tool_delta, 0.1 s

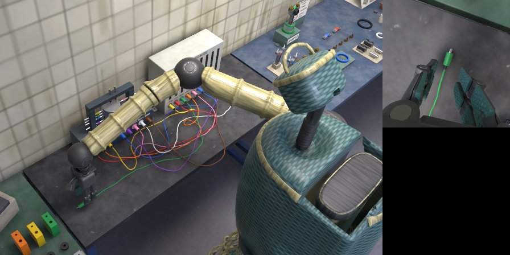R -300 1438 929, -2 100 -2, -69 0 72, 42. Base. Camera 2312, 5 74 67, 100 -7 0

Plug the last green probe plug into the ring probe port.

R499497508500500501479 B500500500
